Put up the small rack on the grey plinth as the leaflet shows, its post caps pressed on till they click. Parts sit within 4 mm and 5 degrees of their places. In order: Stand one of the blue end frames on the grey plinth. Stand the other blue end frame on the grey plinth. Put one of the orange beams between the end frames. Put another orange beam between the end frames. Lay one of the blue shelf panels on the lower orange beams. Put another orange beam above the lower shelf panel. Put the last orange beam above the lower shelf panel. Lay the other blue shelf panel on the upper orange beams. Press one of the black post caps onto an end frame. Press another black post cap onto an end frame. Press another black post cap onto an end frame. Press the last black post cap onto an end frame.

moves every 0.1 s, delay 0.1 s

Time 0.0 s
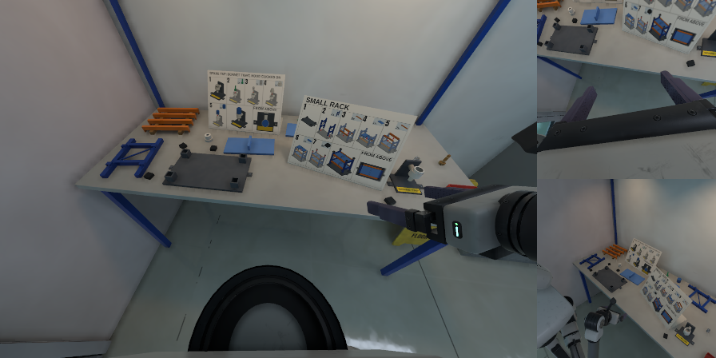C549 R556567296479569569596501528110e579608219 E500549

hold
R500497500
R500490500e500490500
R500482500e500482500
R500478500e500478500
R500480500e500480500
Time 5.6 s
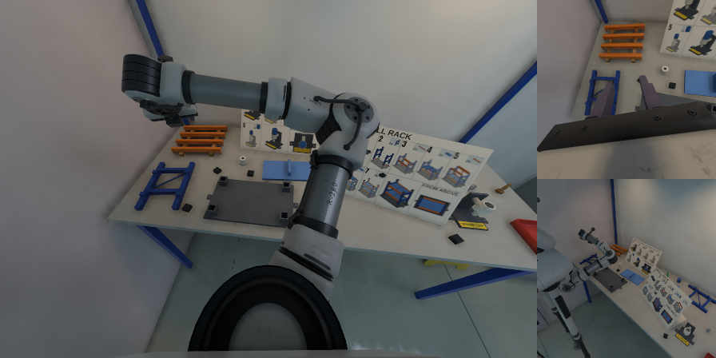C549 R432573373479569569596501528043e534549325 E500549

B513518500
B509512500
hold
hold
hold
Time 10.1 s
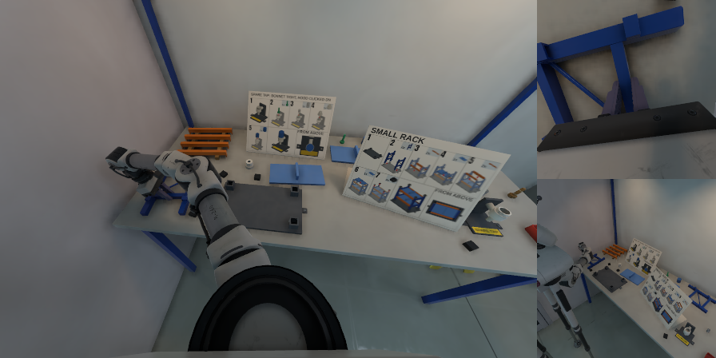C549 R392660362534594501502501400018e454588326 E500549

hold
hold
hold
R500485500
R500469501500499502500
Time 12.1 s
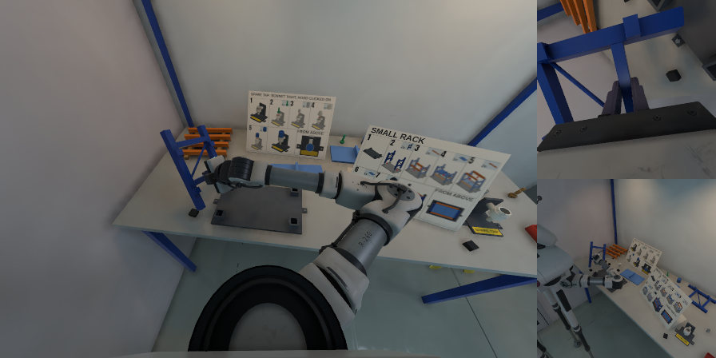C549 R445622359426550546529585456018e573591297 E500549

R522491497526489522500
R511496499524491520500
R506502500521494517500
R503511500515497512500
R502517500509498508500
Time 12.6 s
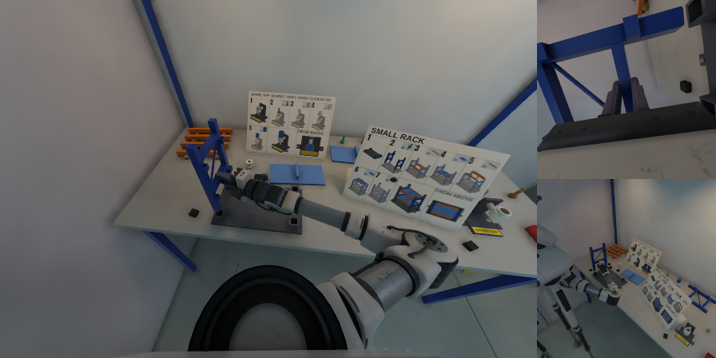C549 R452623358411504545503600496018e579604281 E500549

R500513499504499504500
hold
R500499500
hold
hold
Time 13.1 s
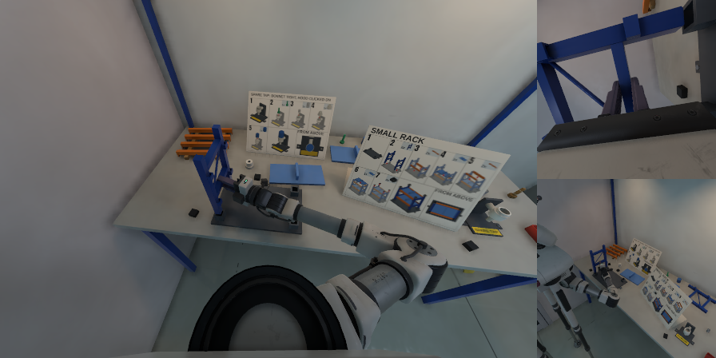C549 R452626358410500544500600500018e578607281 E500549

hold
R500502500
R500506501
R500508501
R500508500
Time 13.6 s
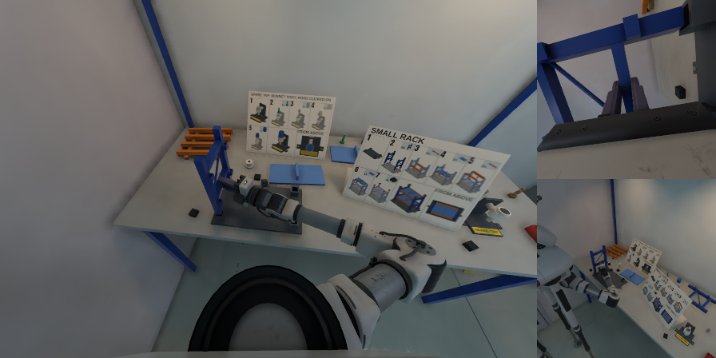C549 R452629358410500544500600500018e577607281 E500549

R500510500e498508498
R500513500
R500516500
R500516500
R500511500
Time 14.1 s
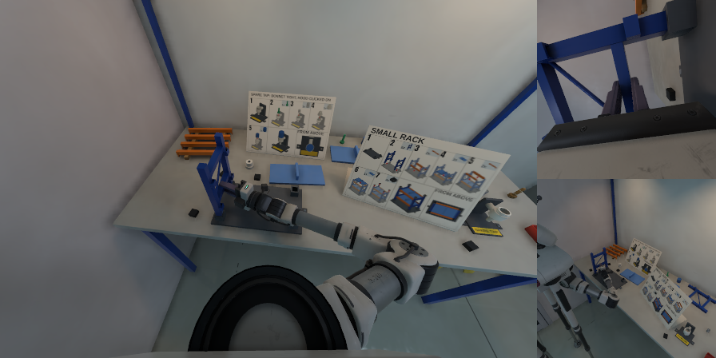C549 R452636358410500544500600500018e576611281 E500549

hold
hold
hold
hold
R500501500500500500520
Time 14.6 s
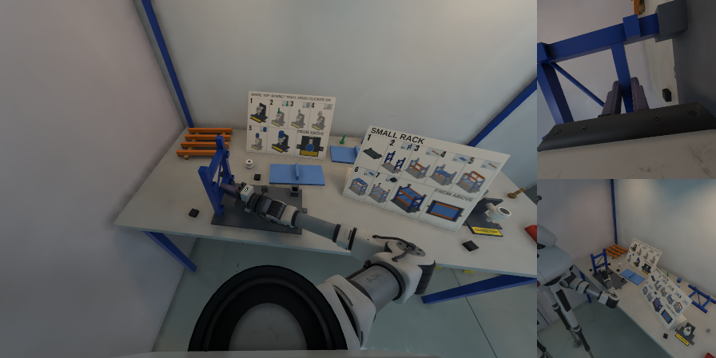C549 R452637358410499544500600500018e576612281 E500549

hold
hold
hold
hold
hold
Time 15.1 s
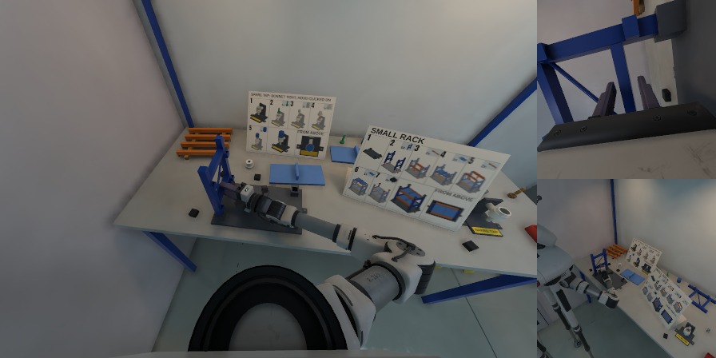C549 R452637358410499544500600500038e576612281 E500549

hold
hold
R514499493497500493500
R527497489495501486506
R530486498498505478500
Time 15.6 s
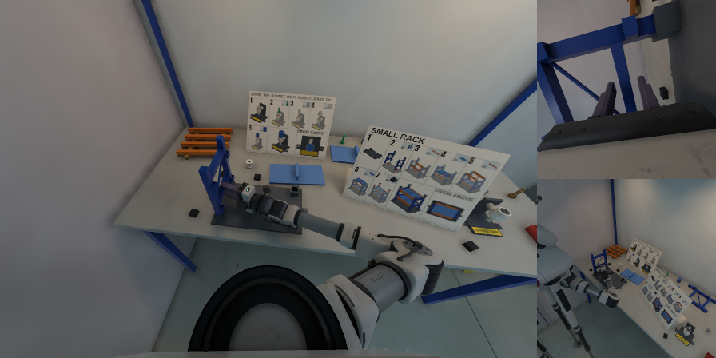C549 R456637356411506544506600498038e577608280 E500549

R523474513503509473500
R518465524506511467500e505464504
R517461530508511464500e496446523
R516458533507510463500e488419534
R516456534506509463500e474402535
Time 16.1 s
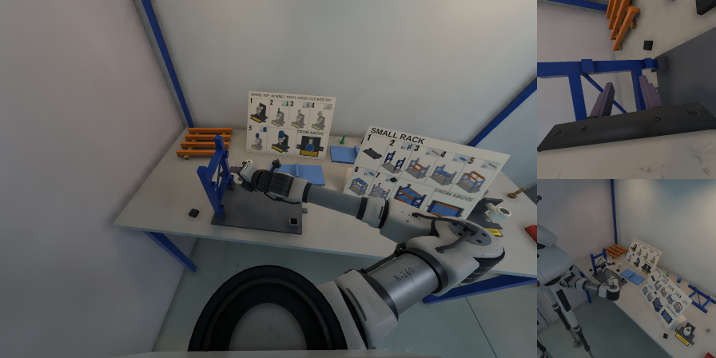C549 R468619368438549562562579500044e581575285 E500549

R516455533504508462500e466410530
R516454532502506462500e463436528
R517455531499504462500e464459529
R516457529497504463500e463473532
R513462524496503469500e467486530
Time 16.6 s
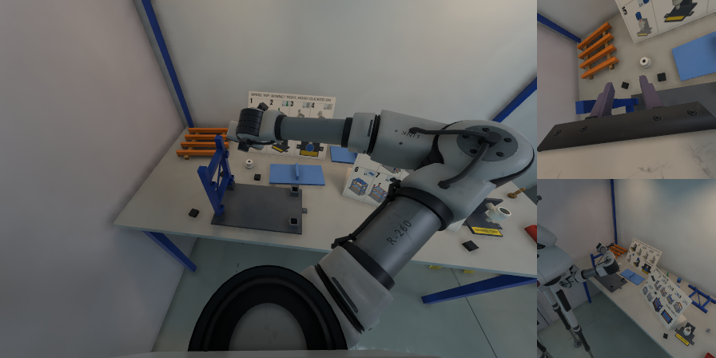C549 R476595384487573568597523494044e562543300 E500549

R510471519495502476500e474496526
R507484511497501487500e485500516
R503495504499501495500
hold
hold
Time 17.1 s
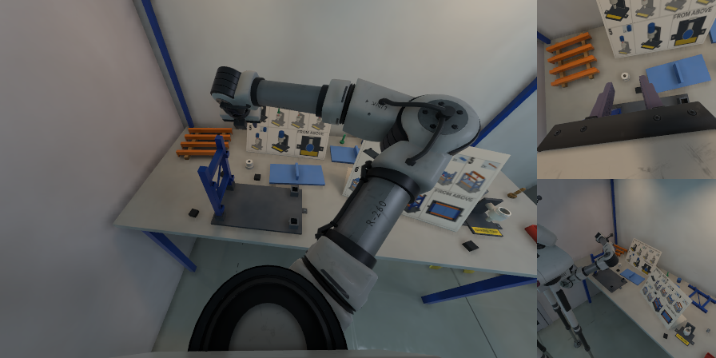C549 R478587389505576564600501491044e555542307 E500549

hold
hold
B500499500
B500497500
B501495499
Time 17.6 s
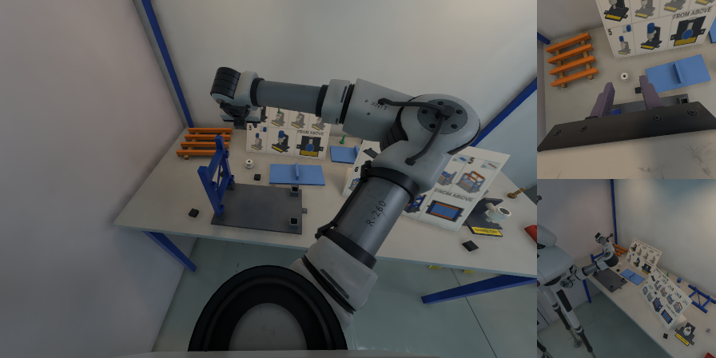C549 R478587389505576564600501491044e555542307 E500549

B502492499
B503489499
B504486499
B505484498
B506481497
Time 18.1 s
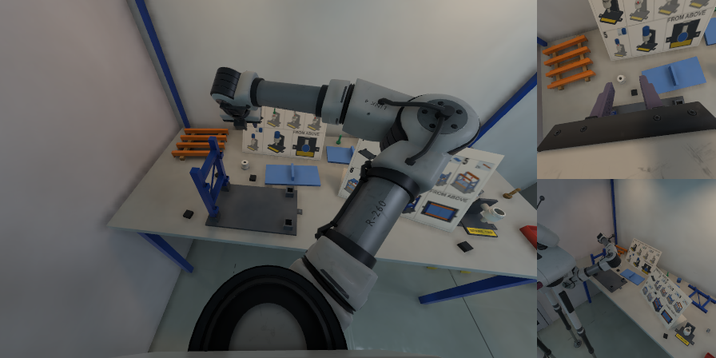C549 R478587389505576564600501491044e555542307 E500549

B506478497
B507476497
B507474497
B508471497
B509469497
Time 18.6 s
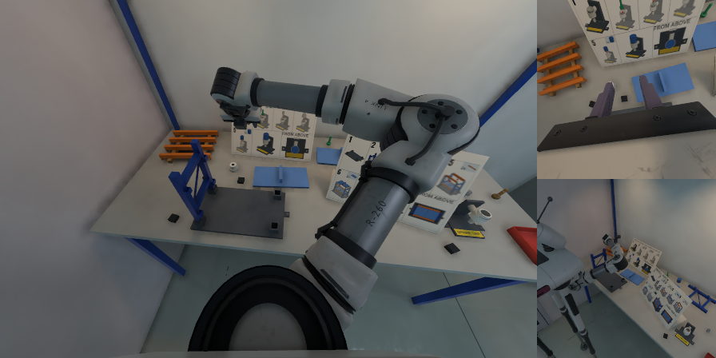C549 R478587389505576564600501491044e555542307 E500549

B509467496
B510465495
B510463495
B511461496
B511460496
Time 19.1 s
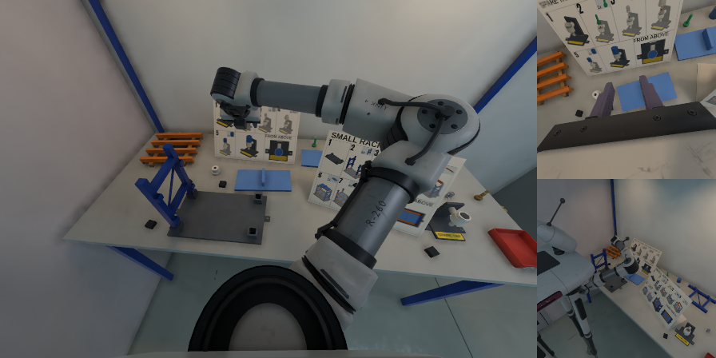C549 R478587389505576564600501491044e555542307 E500549

B512458495
B512457495
B512456495
B513455495
B513454494
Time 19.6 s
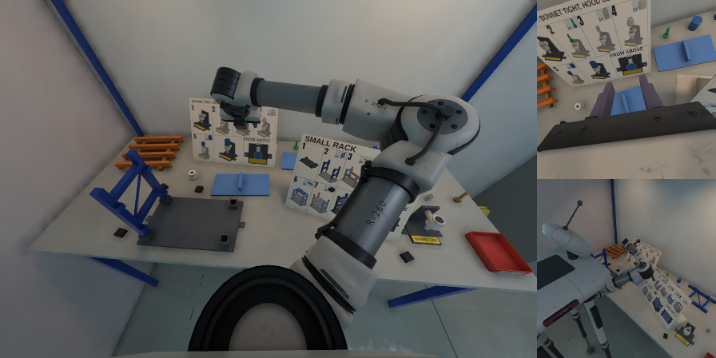C549 R478587389505576564600501491044e555542307 E500549

B513453494
B513453494
B513452495
B513452495
B514452494
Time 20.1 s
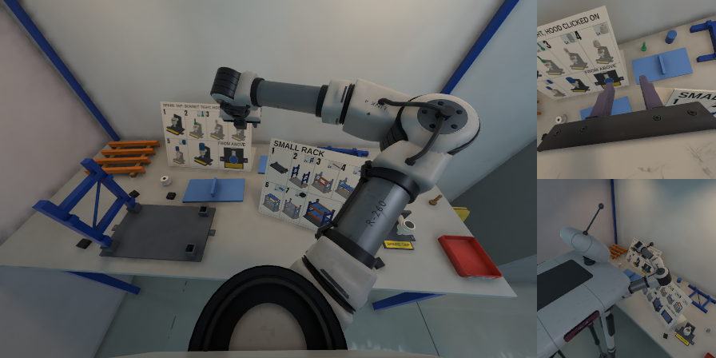C549 R478587389505576564600501491044e555542307 E500549

B514452494
B513452494
B513453495
R500499500 B513454495
B513455495
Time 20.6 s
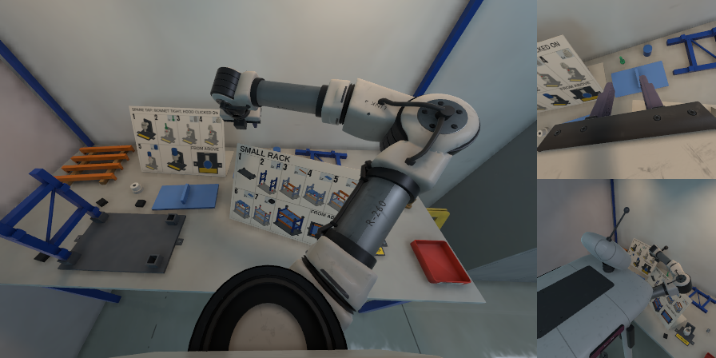C549 R478587389505576564600501491044e555542307 E500549

B512455494
B512456494
B512458495
B512459496
B511461496
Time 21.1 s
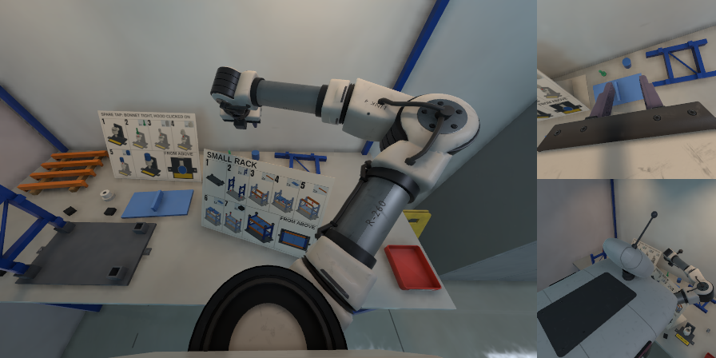C549 R478587389505576564600501491044e555542307 E500549

B510462495
B510464495
B510466496
B509468497
B508471497
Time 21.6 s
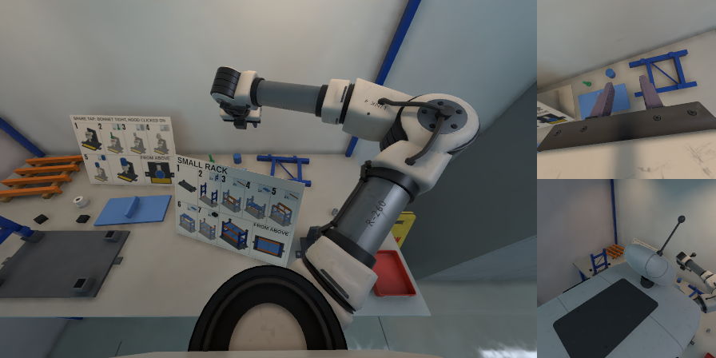C549 R478587389505576564600501491044e555542307 E500549

B508473497
B507475497
B506477497
B505480497
B505483498
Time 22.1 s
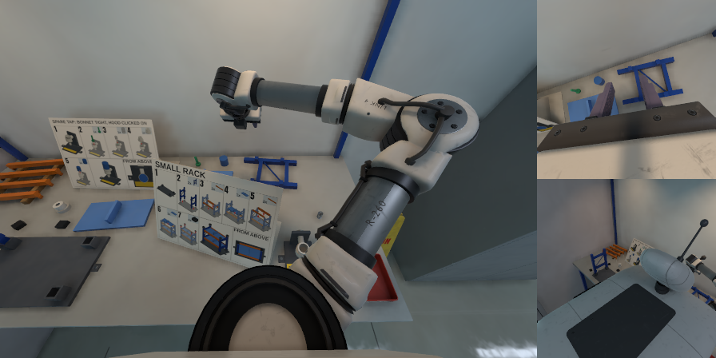C549 R478587389505576564600501491044e555542307 E500549

B504485498
B504488499
B503491499
B502494499
B501496499
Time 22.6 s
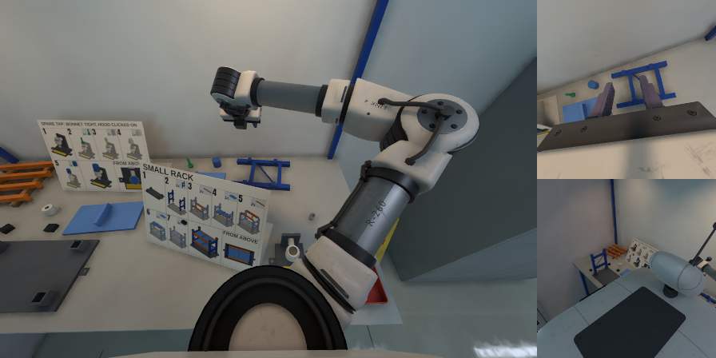C549 R478587389505576564600501491044e555542307 E500549

hold
hold
hold
E501500
E516499
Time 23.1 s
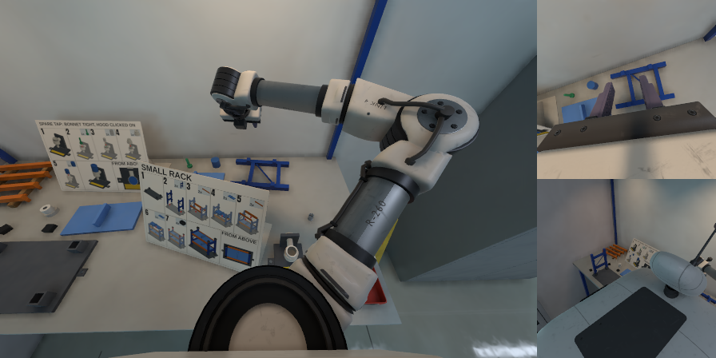C549 R478587389505576564600501491044e555542307 E500549

E544497
E578494
E603492
E611491
E598492
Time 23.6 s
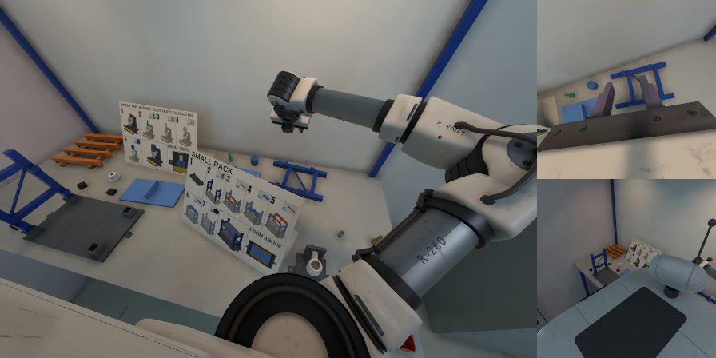C547 R538587385528576558589501455044e579542280 E521547

E567495
hold
hold
hold
hold
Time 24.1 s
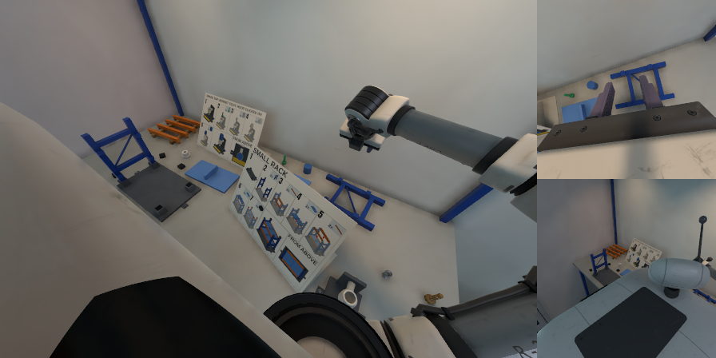C546 R573588371541576550577501436044e589543260 E534546

hold
hold
R501512510500499500500e506519511
R503526519e509532520
R508543523500499500500
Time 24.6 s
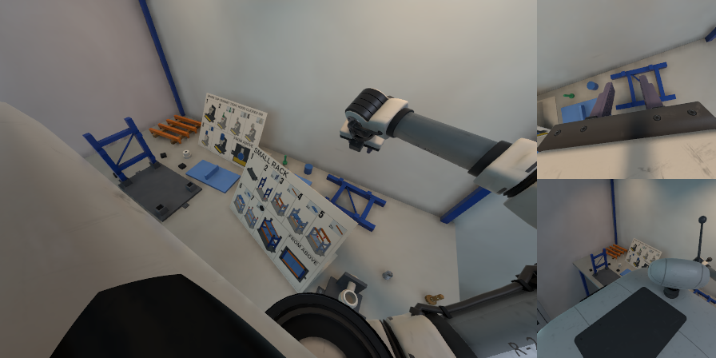C546 R573593375541576550577501436044e591549264 E534546

R512553520
R508560510
R500564500
R493565492
R488563488e504529503
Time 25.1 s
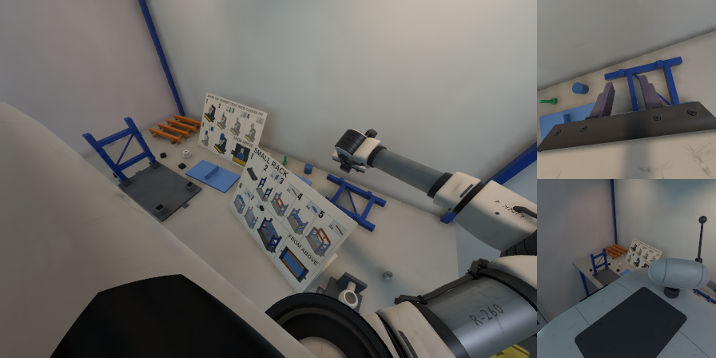C546 R575624379541576550577500437044e594565270 E534546

R488559487e503521502
R490554489e502521503
R495545494e501521504
R498534499
R500518501
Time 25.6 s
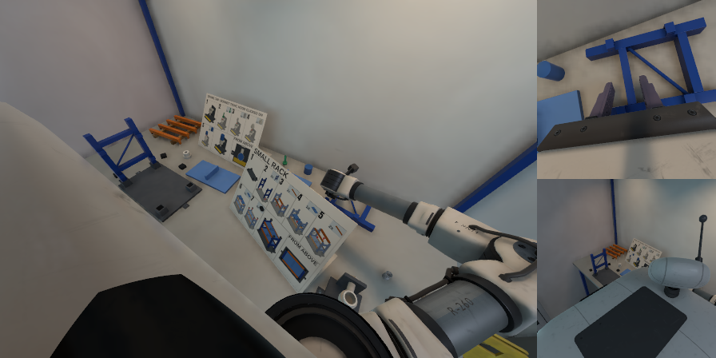C546 R572650375541576550577500437044e594578272 E534546

hold
hold
hold
hold
R504507505
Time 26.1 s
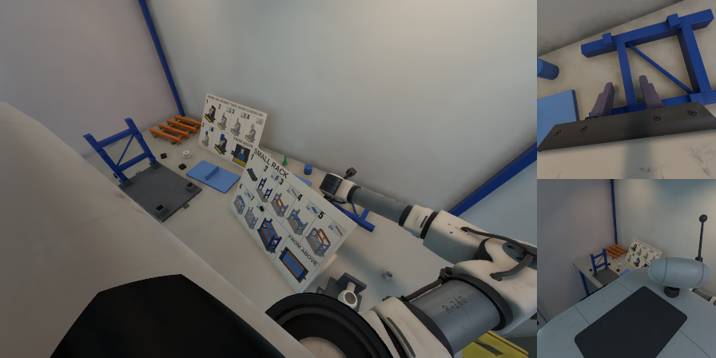C546 R572652375541576550577500437044e594579272 E534546

R508514510
R510518512
R509517511
R507514509
R506512507500499500500
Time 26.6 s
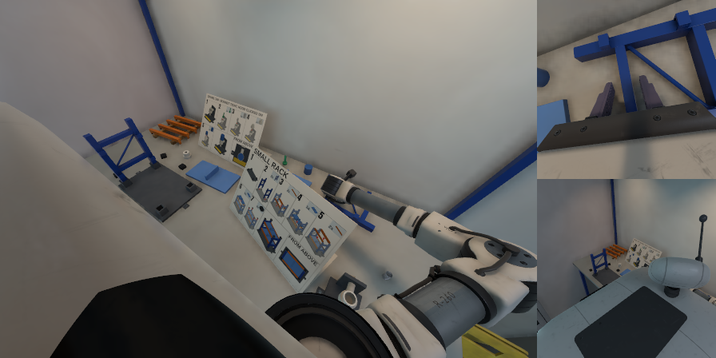C546 R576659380541576550577500437044e593584275 E534546

R504507504
hold
hold
R500500500500500500460
R500500500500500500460
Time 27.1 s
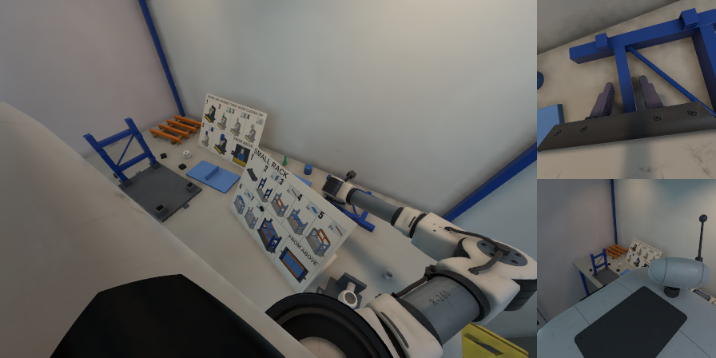C546 R577661381541576551578500437044e593585276 E534546

R500500500500500500460
R500500500500500500460
hold
hold
hold
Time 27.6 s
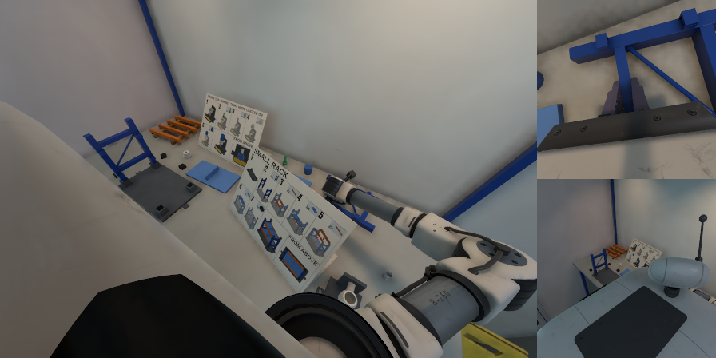C546 R577661381541576551578500437018e593585276 E534546

hold
hold
hold
R500485500
R500469500
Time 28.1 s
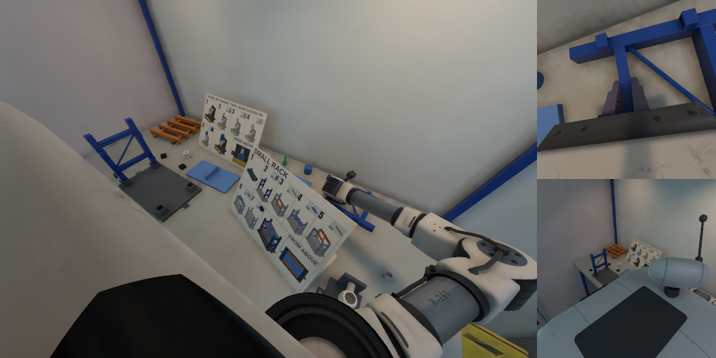C546 R577660381540576550578500437018e593584275 E534546

R501455500
R500449500e500467496
R500442500e499462494
R500437500e497461494
R500435500e496462493
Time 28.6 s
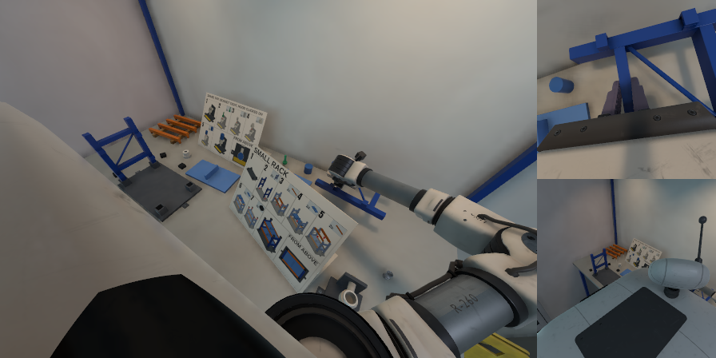C546 R577632381540577550578501437018e593567272 E534546

R500435500
R501435500
R501435500
R500435500e495481497
R500435500e496488499
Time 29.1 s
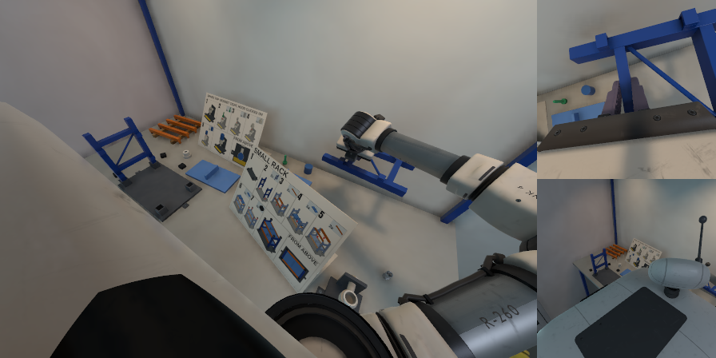C546 R577599381540577551578501437018e591552268 E534546

R500439501e497494503
R500445501e496495506
R500458500e496494506
R501471500e496492503
R501484500e497493501
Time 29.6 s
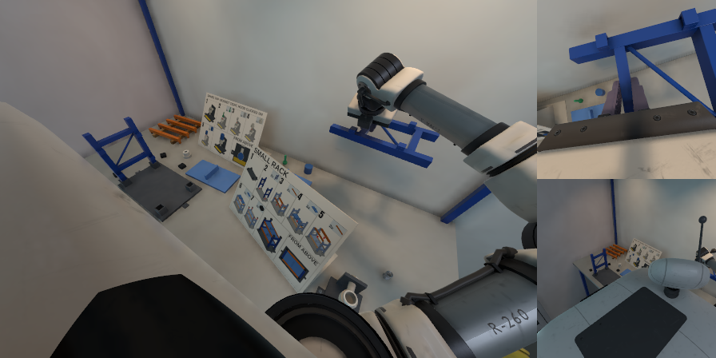C546 R577574381540577551578501437018e589549270 E534546

hold
hold
hold
hold
B499502500
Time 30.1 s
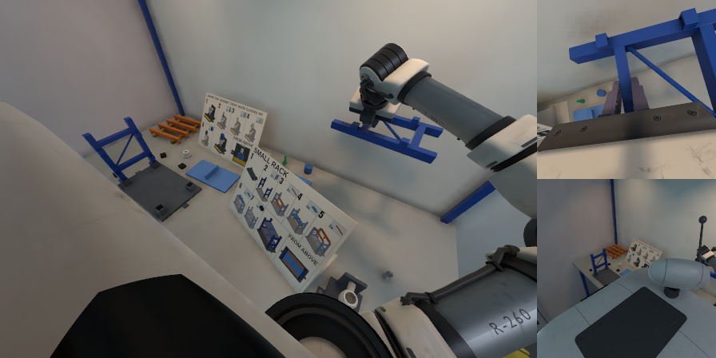C546 R577573381540576551578501437018e589548270 E534546

B497505500
B496508501
B495510501
B494512502
B492514502
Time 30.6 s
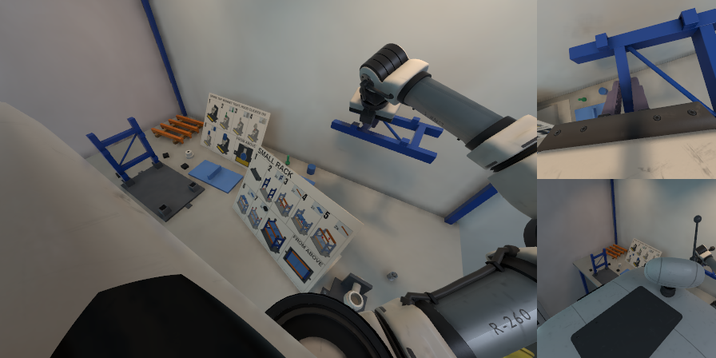C546 R577573381540577551578501437018e589548270 E534546

B490517502
B489519501
B488522502
B487524503
B486526503
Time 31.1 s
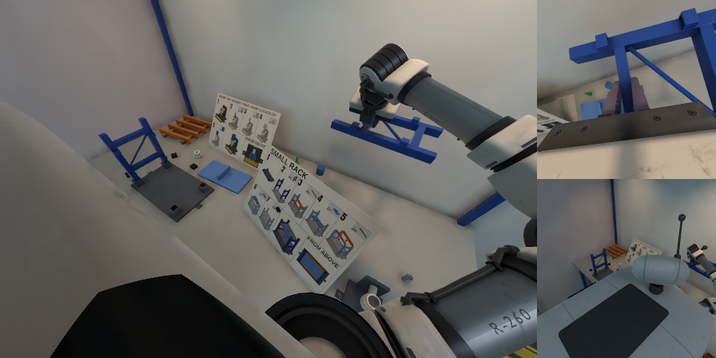C546 R577573381540577551578501437018e588548270 E534546

B485528503
B484530503
B483532503
B482534503
B480535504
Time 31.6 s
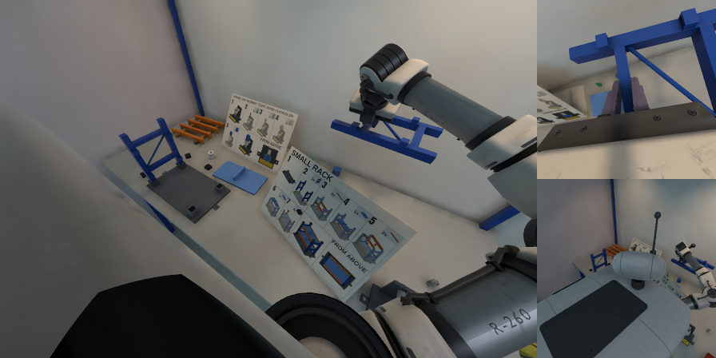C546 R577573381540577551578501437018e589548270 E534546

B479537504
B479539504
B478540504
R499499500499500499500 B477541504
B477543505
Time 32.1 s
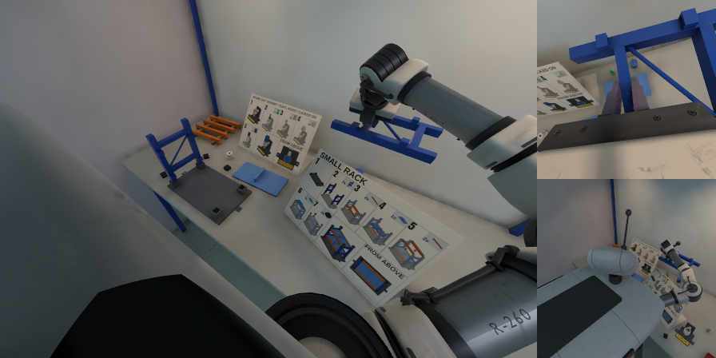C546 R577573381540577550578501437018e589548270 E534546

B476544505
B476545505
B475546504
B475546505
B474547505
